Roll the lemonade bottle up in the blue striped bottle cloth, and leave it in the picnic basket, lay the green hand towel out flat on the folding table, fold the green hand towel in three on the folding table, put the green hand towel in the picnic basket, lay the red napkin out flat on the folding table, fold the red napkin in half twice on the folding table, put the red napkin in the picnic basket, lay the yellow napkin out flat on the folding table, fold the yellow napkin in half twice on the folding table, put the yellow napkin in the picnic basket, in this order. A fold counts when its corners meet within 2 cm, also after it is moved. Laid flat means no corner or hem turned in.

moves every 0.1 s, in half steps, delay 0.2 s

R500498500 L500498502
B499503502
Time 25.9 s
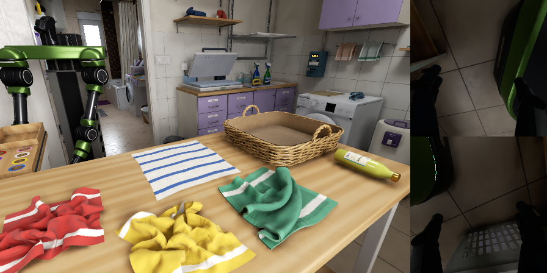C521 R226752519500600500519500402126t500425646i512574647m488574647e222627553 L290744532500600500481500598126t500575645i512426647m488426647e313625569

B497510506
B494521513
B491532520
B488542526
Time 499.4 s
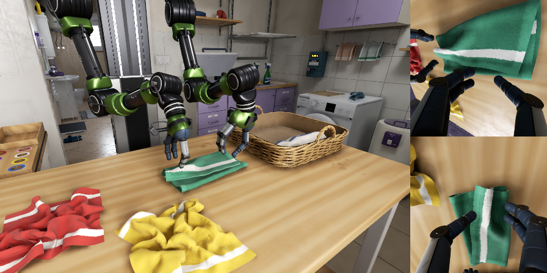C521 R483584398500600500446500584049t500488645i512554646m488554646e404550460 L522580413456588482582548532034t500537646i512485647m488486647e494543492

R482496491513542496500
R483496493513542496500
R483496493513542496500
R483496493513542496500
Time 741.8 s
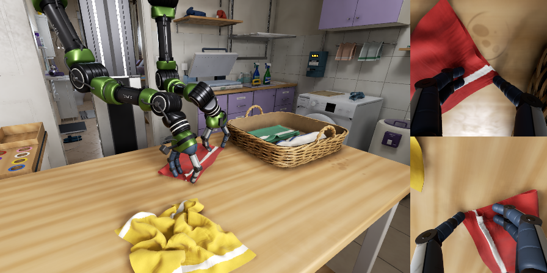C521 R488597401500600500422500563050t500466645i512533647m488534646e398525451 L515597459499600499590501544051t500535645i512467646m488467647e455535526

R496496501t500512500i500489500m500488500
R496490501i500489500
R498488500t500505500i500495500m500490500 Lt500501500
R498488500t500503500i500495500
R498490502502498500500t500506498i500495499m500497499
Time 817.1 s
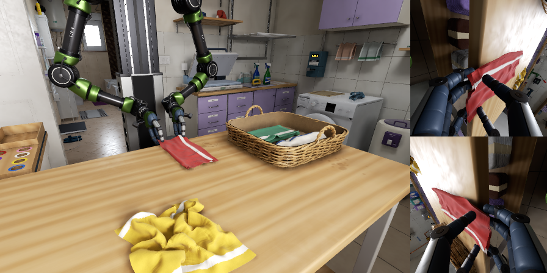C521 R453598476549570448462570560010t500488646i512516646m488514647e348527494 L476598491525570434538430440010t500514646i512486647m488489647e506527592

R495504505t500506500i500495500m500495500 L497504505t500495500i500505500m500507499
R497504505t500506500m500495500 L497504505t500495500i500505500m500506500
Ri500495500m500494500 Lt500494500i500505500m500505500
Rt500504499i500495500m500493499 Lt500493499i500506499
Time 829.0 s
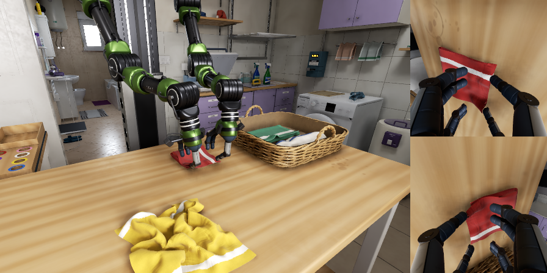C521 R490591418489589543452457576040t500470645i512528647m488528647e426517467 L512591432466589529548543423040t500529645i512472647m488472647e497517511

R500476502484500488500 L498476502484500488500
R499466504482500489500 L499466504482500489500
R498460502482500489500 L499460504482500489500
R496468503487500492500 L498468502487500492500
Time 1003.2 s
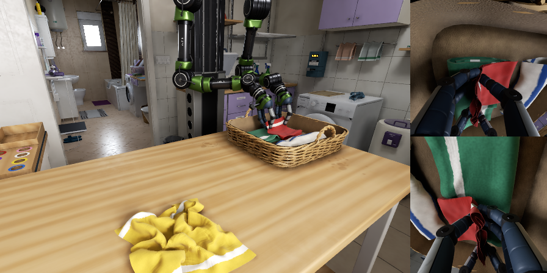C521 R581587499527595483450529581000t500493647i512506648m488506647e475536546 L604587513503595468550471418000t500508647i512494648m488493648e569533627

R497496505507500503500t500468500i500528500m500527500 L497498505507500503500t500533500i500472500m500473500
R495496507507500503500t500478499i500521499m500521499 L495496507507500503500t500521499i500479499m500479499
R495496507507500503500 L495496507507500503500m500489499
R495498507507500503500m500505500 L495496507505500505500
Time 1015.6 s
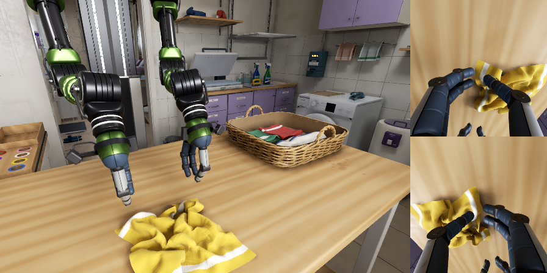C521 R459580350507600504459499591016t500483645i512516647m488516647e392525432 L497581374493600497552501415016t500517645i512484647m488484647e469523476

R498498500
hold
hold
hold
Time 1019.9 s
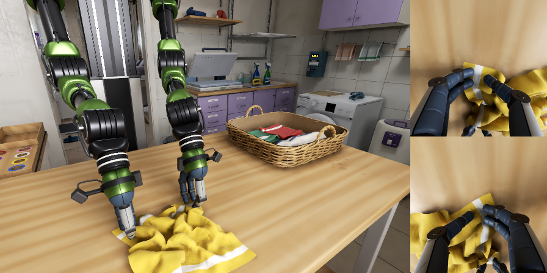C521 R461597345505600502452500588015t500483645i512516646m488516647e397520424 L495597368496600498549500413016t500517645i512484647m488484647e470515465

hold
hold
R499498504
hold
R499500504
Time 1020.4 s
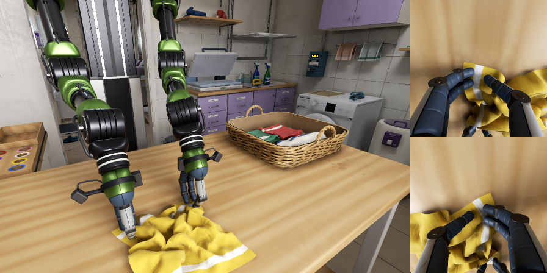C521 R461597344505600502452500588016t500483645i512516647m488516647e397520424 L495597368496600498549500413016t500517645i512484647m488484647e470515466

R500502502 L498500502
R498502502
R495502505500504500500 L501500508
R489502510500508500500 L503500516500496500500
R486502512500510500500 L504500522500494500500i500499500
R482502515500512500500 L504502526500492500500
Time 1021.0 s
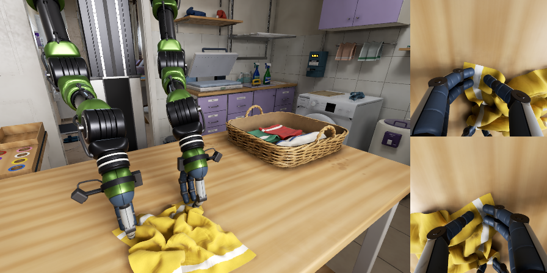C521 R461597345505600502452500588015t500483645i512515646m488516647e397520425 L495597368496600498548500413016t500517645i512484647m488484647e470515466

R481502517500512500500 L505502528498492500500i500499500
R481502517500512500500i500503502 L503502528500492500500
R481502519502512500500 L503502528500492500500
R483502519500512500500i500504502 L503502528500492500500i500498500
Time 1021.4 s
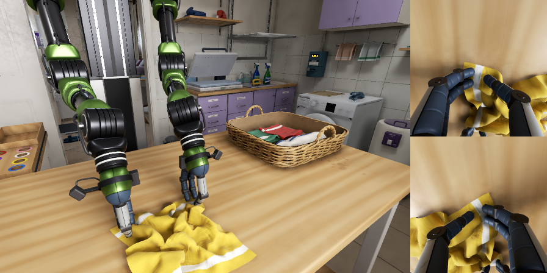C521 R459597346505600502457500590015t500483645i512514646m488516647e395522427 L496597371496600497552500414016t500517645i512485646m488484647e470518470

R483504521500514500500i500505502 L503502530500492500500
R484504523500514500500 L501502532500494500500i500498501
R484502525500512500500i500506502 L499502533500494500500
R482504525500510500500 L499502533
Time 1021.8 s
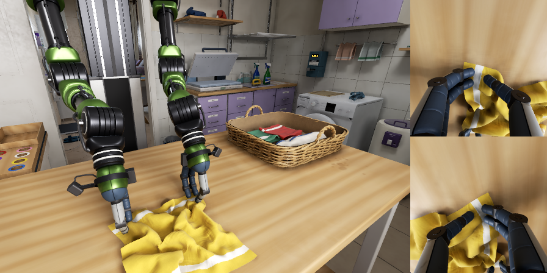C521 R456597349505600502463500593014t500483645i512514646m488516647e393525430 L496597375496600497555500417016t500517645i512484646m488484647e469521474

R482502527i500507502 L499502533500496500500i500498501
R482504527502506500500i500507502 L500502535500496500500
R483504529500506500500i500507502 L498504535500496500500
R483502529500506500500i500507502 L496502537
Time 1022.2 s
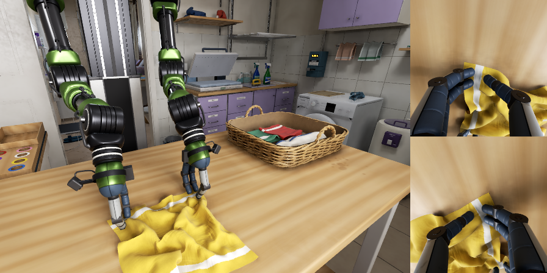C521 R454597352505600501469501595015t500483645i512514646m488516647e390527434 L497597380496600497557499418016t500517645i512485646m488484647e468524479

R481504532500506500500 L496502537502496502500i500497502
R481502532500506500500 L494502539
R481502534500506500500 L494504537500496502500
R481504534500506500500 L494504539500496500500i500496501
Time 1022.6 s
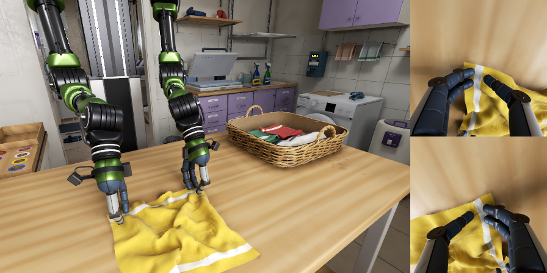C521 R451597356505600501472500596016t500483645i512516646m488516647e387529438 L496597385496600497559499419016t500517645i512485646m488484647e467527484

R481504534502506500500i500505502 L492504540
R481502534502506500500 L492504540500496500500i500495502
R479502534500506500500 L490502540
R481504534500506500500 L490504540500496500500i500495502
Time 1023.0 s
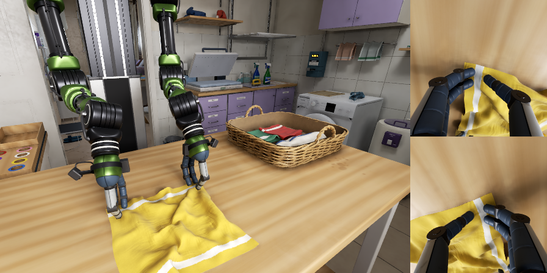C521 R448597361506600501475501597016t500483645i512517646m488516647e384531442 L496597391496600497561500421016t500517645i512485646m488484647e466530490

R481504534500506500500i500504502 L490504538
R481502534 L490504538
R482502535500504500500 L490504538
R482502535 L490504538i500494502
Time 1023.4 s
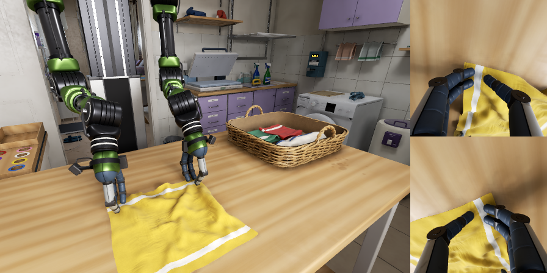C521 R446597366506600501478500598016t500483645i512517647m488516647e381533446 L495597396496600496562499422016t500517645i512485646m488484647e464532496

R482504535 L488502538
R482504535i500504502 L488502538
R482504535 L486504539
R482502535 L486504537
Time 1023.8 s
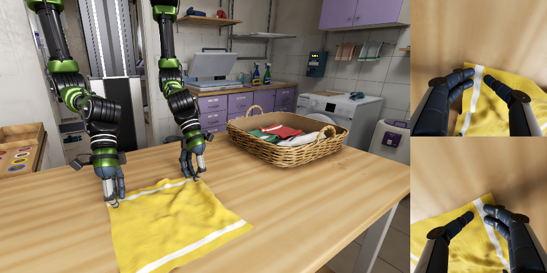C521 R443597371506600501479500598016t500483645i512517647m488516647e378534451 L493597402496600496562499422016t500517645i512485646m488484647e463534501

R484502535 L486504537
R484504537i500505501 L486502539
R484504537 L486502539
R484502539 L486502539
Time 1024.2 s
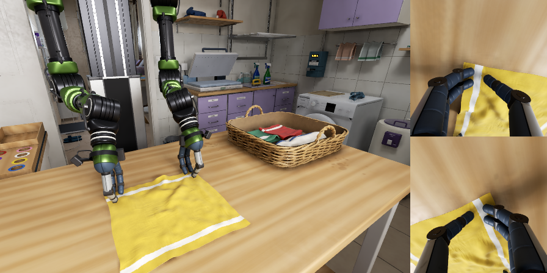C521 R440597376506600501480500598016t500483645i512516647m488516647e374536455 L491597407496600496562499422016t500517645i512484647m488484647e461535507

R484502539 L486504539i500495502
R484502539 L486502539
R486502537 L484504539
R486502539 L484502539
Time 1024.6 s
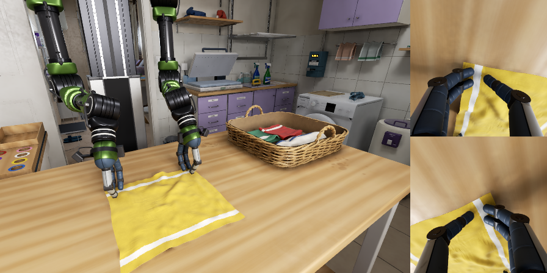C521 R438597381506600501480500598016t500483645i512517647m488516647e370536459 L489597413496600496562499422016t500517645i512483647m488484647e460536513

R486502539 L482504539
R485504541i500503501 L482504537
R484502539 L482504539i500496501
R486502539 L482502537
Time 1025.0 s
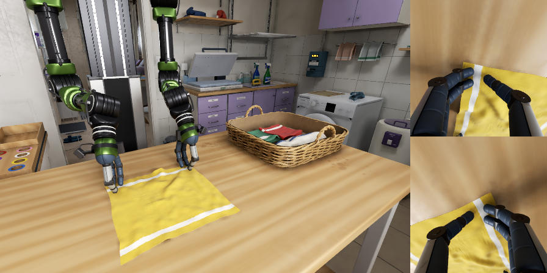C521 R436597387506600501480500598016t500483645i512517647m488516647e367537463 L487597419496600496562499422016t500517645i512483647m488484647e458537519

R491502530i500503502 L486502529
R493502519 L491502518
hold
hold
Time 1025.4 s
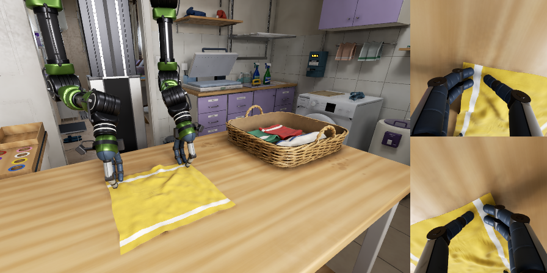C521 R434597392506600501480500598016t500483645i512516646m488516647e363537466 L485597424497600497562499422016t500517645i512483647m488484647e457537524

hold
Li500497501
R493502509 L496502511
R489502518 L493502519
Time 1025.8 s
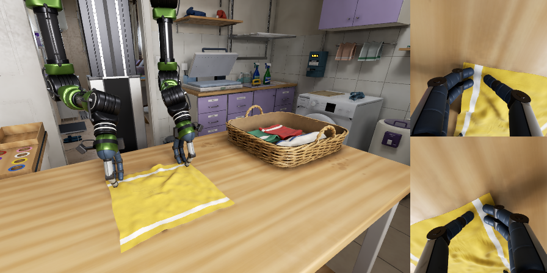C521 R434597393506600501479500598015t500483645i512516647m488516647e362537467 L484597425496600497562500422017t500517645i512483647m488484647e457537525

R484502525 L490502528
R483502529 L487502533
R481502532i500505501 L487502535
R481502532 L487502535
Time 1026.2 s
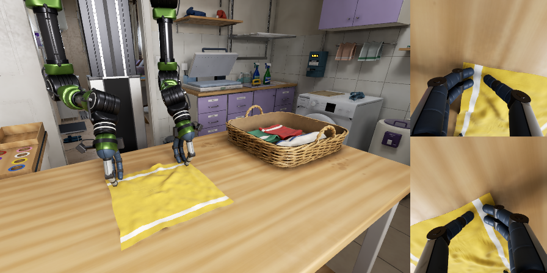C521 R433597395506600501479500598015t500483645i512515647m488516647e361537468 L484597427496600497562500422016t500517645i512483647m488484647e456537527

R481504532 L487502535
R481502532 L487502533i500498501
R481504532 L485502533
R481502532 L485502533
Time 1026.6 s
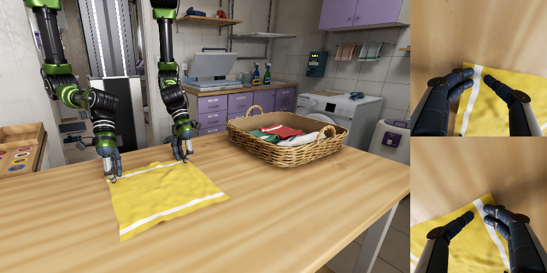C521 R430597400506600501480500598016t500483645i512517647m488516647e357536471 L482597432496600497562500422016t500517645i512483647m488484647e455536532

R481502534 L484502535i500497502
R479502534 L484502535
R481502534i500504502 L484502535
R482502535i500503502 L484502535
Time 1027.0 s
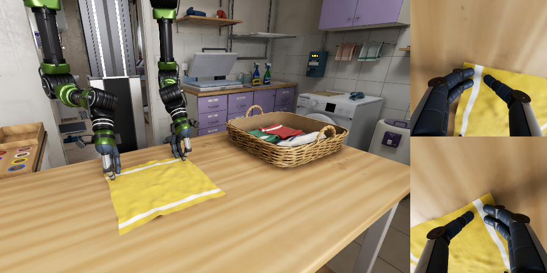C521 R427597404506600501480500598016t500483645i512516646m488516647e353536474 L480597437496600497562500422016t500517645i512484646m488484647e455536537

R482502535 L482502537
R482504537 L482502537
R482504535 L482504537i500496501
R482502535 L482502535
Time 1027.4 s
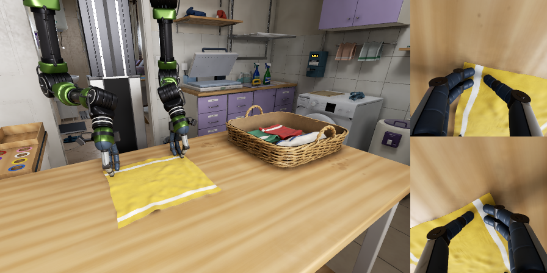C521 R425597409506600501480500598016t500483645i512516647m488516647e348535477 L478597442497600497562500422016t500517645i512485647m488484647e454535543

R482502535i500505502 L482502535
R482502535 L481502534i500495501
R482504535i500505502 L483502533
R482502535i500506502 L483502531
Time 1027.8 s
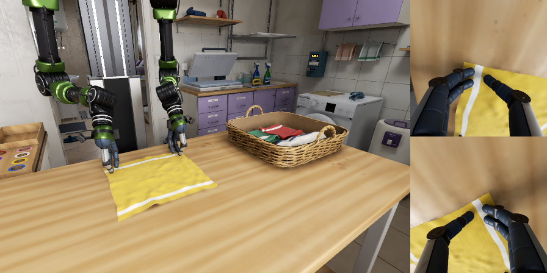C521 R422597415506600501480500598015t500483645i512515647m488516647e344534479 L475597448496600497562500422016t500517645i512485647m488484647e454534549

R481504534 L483502531
R483502531 L483504531i500497501
R483504531 L483502531
R483502531 L483502529
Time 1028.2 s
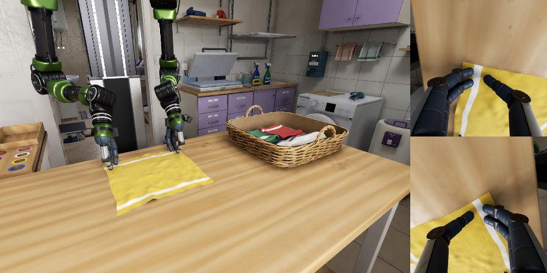C521 R419597420506600501480500598015t500483645i512516647m488516647e339532481 L472597453496600497562500422017t500517645i512483647m488484647e454532554

R483502529 L483502529i500498501
R483504529 L484502527
R485504529 L485502529
R485502529 L484502527
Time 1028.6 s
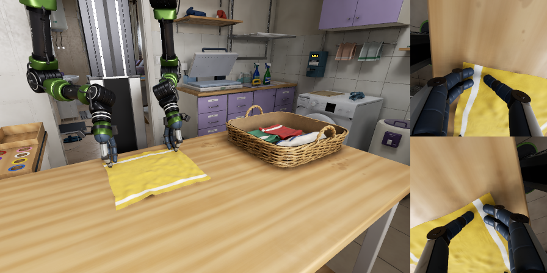C521 R417597424506600501480500598016t500483645i512516647m488516647e334531481 L470597457496600497562500422017t500517645i512483647m488484647e455530558

R485502529 L484504527
R484504527 L484502527
R484504527i500505501 L484502527
R484504525 L486502525
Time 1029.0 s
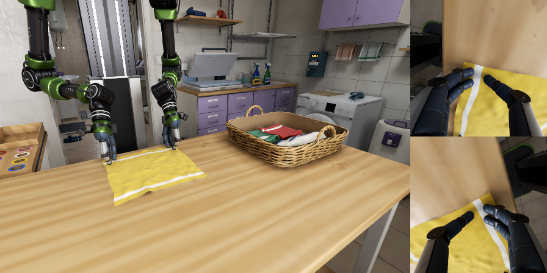C521 R414597429506600501479500598016t500483645i512516647m488516647e330530481 L467597462496600497562500422016t500517645i512484646m488484647e456529563

R489502520 L489502518
R494502511
hold
hold
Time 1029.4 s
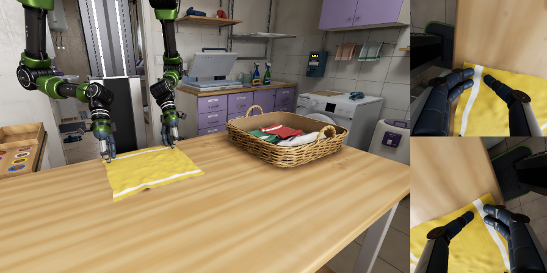C521 R412597432506600501479500598016t500483645i512517647m488516647e326528481 L465597465496600497562500422016t500517645i512484646m488484647e458527566

Ri500503501
Li500497502
Ri500502501
R498498500 L500500500
R500494500500500502500 L500494500500498502500
R500488500i500501501 L500488500
R500480500 L500482500
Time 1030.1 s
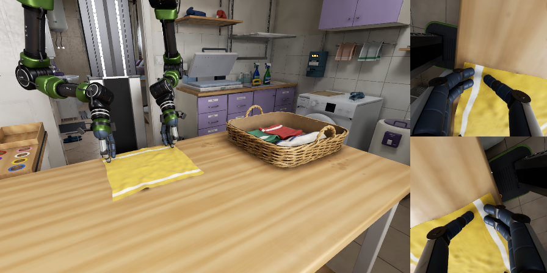C521 R412597433506600501480500598016t500483645i512518647m488516647e326528481 L465597466496600497562500422016t500517645i512484647m488484647e458527567

R500474500496496499500i500498499 L500476500496500499500i500501499
R500470500491490497500i500497499 L500470500491502493500
R502466498483484495500 L502464498486504490500i500502499
R503458493478480491500 L503458493482504487500i500501499
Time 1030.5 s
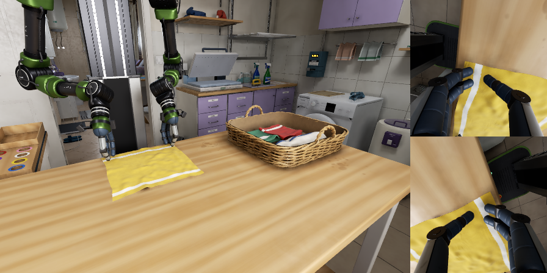C521 R412594433505600501479500598017t500483645i512519647m488516647e326528481 L465595466496600496563500422017t500517645i512482648m488484647e458527567

R504452487474478492500 L508452488479504483500
R505446483474476490500 L512446484479506483500
R506440477474476490500 L515438481479506481500
R508438474474476490500 L515436481479506483500
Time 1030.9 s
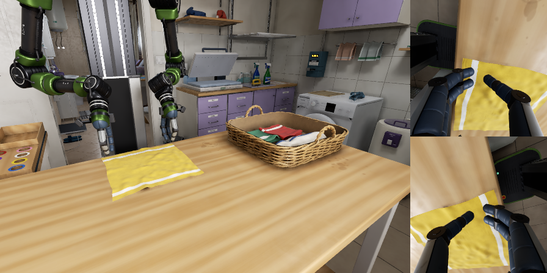C521 R412588432509599491470511595016t500483645i512516647m488516647e321526480 L466589465502599488561489422016t500517645i512484647m488484647e461524571

R507450481481482493500 L512450484484504487500
hold
L503488495
R500496498
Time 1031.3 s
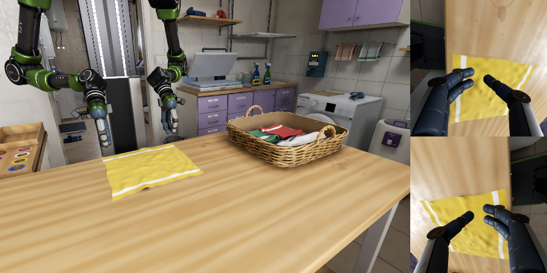C521 R414579428515597480459525588016t500483645i512516647m488516647e316523481 L468579462510597477557475422016t500517645i512484646m488484647e464523574

hold
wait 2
R500500500
L500502500
R500502498
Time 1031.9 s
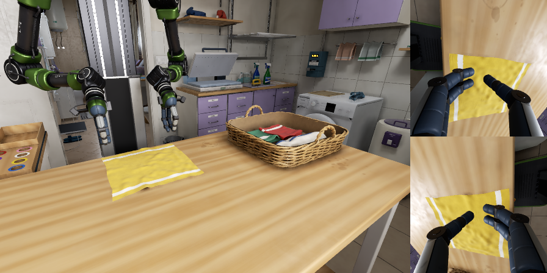C521 R414577427516596478458527587016t500483645i512516647m488516647e316522482 L469577461512596475556473422016t500517645i512484646m488484647e464522574

hold
R500502498
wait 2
B496500500
B485500500
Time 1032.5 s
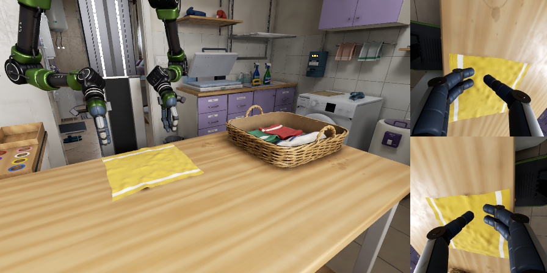C521 R414578427516596478458527587016t500483645i512516647m488516647e316522482 L469578461512596475556473422016t500517645i512484646m488484647e464522574

B470500500
B459500500
B456500500
B463500500
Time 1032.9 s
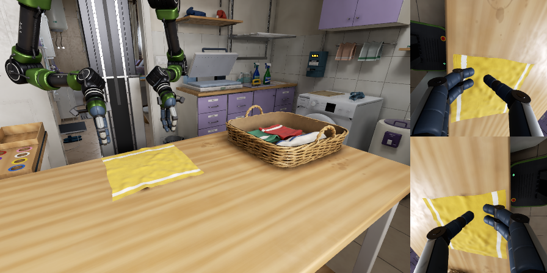C521 R412578430516596479458526587016t500483645i512516647m488516647e313522487 L467578464511596476557474422016t500517645i512484646m488484647e461522579

B479500500
hold
hold
hold
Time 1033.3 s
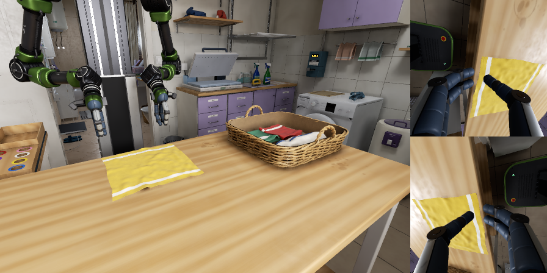C521 R401577447517596477458528586016t500483645i512516647m488516647e305522500 L456577481513596474556472422016t500517645i512484646m488484647e453522592

hold
L494496511
hold
hold
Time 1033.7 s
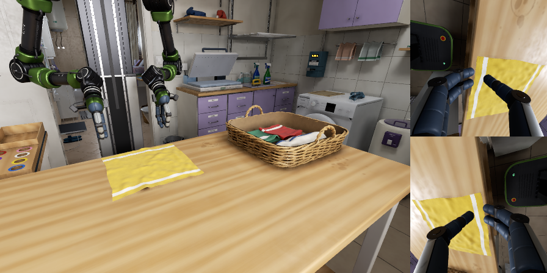C521 R404578443516596478458526587016t500483645i512516647m488516647e305523499 L459578477512596476557473422016t500517645i512484646m488484647e453523591

hold
hold
hold
hold
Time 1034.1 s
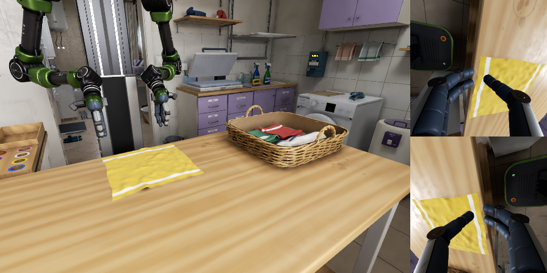C521 R402577445516596478458527587016t500483645i512516647m488516647e305522500 L457577479512596475556472422016t500517645i512484646m488484647e453523591

hold
hold
R494506511493500497500t500495500i500505500m500505500 L492506512495500497500t500505500i500495500m500495500
R489510518489498494500t500486500i500513500m500513500 L487510518490502491500t500513500i500487500m500486500
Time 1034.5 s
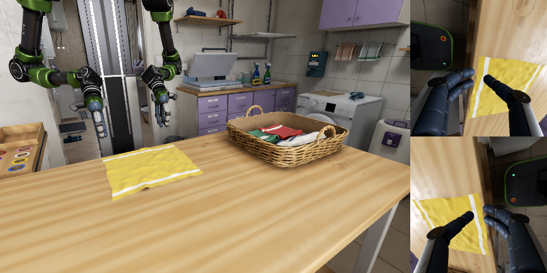C521 R403578444516596478458527587016t500483645i512516647m488516647e305522499 L458578478512596475556473422016t500517645i512484646m488484647e453523591

R484516525485496492500t500479500i500521500m500521500 L484516525486502488500t500521500i500479500m500478500
R484518525482494491500t500474500i500526500m500526500 L484518525482504489500t500526500i500474500m500474500
R486520525480494491500i500520500m500520500 L486520523482504489500i500480500m500480500
R487520522480494489500t500488500 L487520520482504487500
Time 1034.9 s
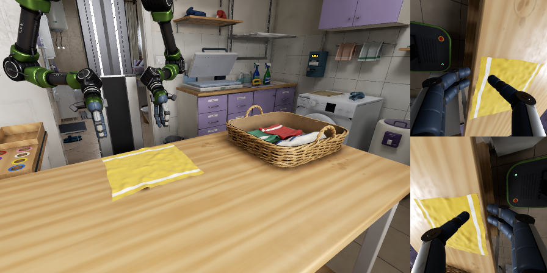C521 R402579446519595474458532585038t500471646i512527647m488527647e301520496 L456579480515595472555468423038t500529646i512473647m488473647e459521593

R489522518480496489500 L489522518484504487500
R492522515480496489500 L490522514482504487500
R492524513480496491500 L492524512482504489500
R494524511480494491500 L492524512482504489500i500499500
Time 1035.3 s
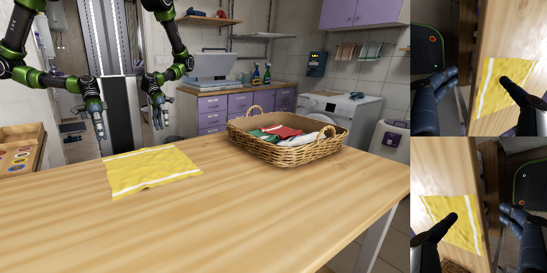C521 R400582450525590464458543580076t500452646i512546647m488546647e295517483 L454582484521590462551457426076t500547646i512454647m488454647e473518592

R495524509480494491500 L493524509482504487500
R495524509480494489500 L493524509482504487500
R497526507480496489500 L495526507482502487500
R497526505482496489500 L497526505484502488500
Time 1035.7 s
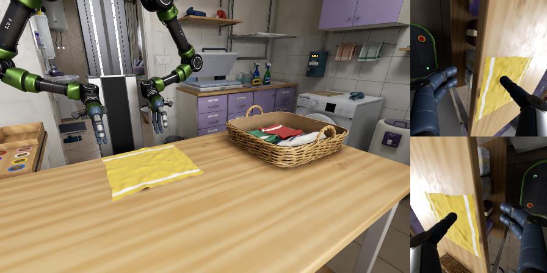C521 R399586452530584456458553573077t500452646i512546647m488546647e297517469 L453586485525584453546447429077t500548646i512453647m488453647e484517585

R498528502482496491500 L498528502484502488500
R500528500482498489500 L500530500482502489500
R504532497480498489500 L501532496482502487500
R505534495480500489500 L503534493482500487500
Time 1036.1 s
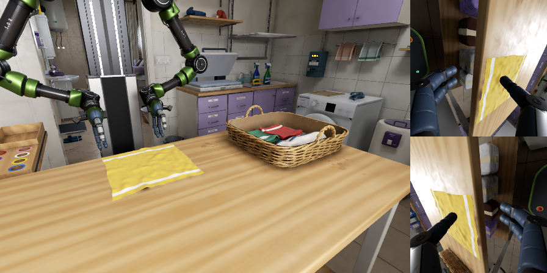C521 R398590452536577448460563566077t500452646i512546647m488546647e303518458 L453590486530578445541437434077t500548646i512453647m488453647e490519574

R507538491480500489500 L504536489482500489500
R508538488482500489500 L508538488482500489500
R510538484482500489500 L510538484482500489500
R509534482482500489500 L512536484482500489500
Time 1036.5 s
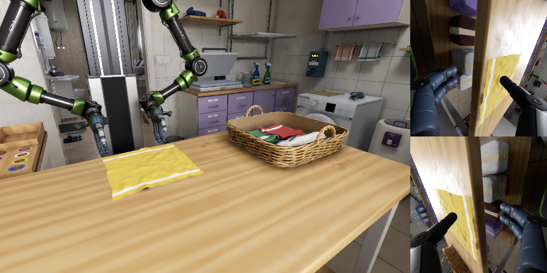C521 R399595451541569440464572559077t500452646i512546647m488546647e310522455 L454595485535569437536428441077t500548646i512453647m488453647e490522567

R511530482482500489500 L511530482482500489500
R513526480484500490500 L513526480484500490500
R514520477489500494500 L514520477488500492500
R518516473493500495500 L516516473493500495500
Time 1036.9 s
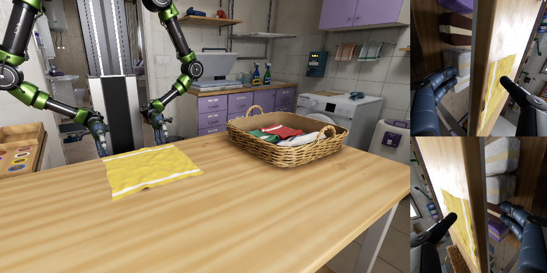C521 R401601448545560434468580551077t500452646i512546647m488546647e314525460 L455601482539560430532420449077t500548646i512453647m488453647e484526566

R519512468495500497500 L519512470495500497500
R521510466 L521510466496500499500
R521510466498500498500 L523510466
R521510466498500498500 L523510466498500498500
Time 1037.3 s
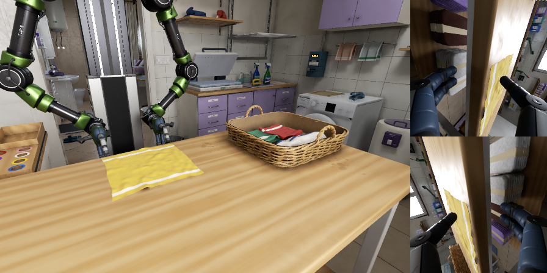C521 R404603444547555431471584547077t500452646i512546647m488546647e314528469 L458603478541555427529416453077t500548646i512453647m488453647e476528569

R519510468 L521510468498500498500
R517508471498500498500 L517508471
R514508475 L516508475
R511508480 L513508480
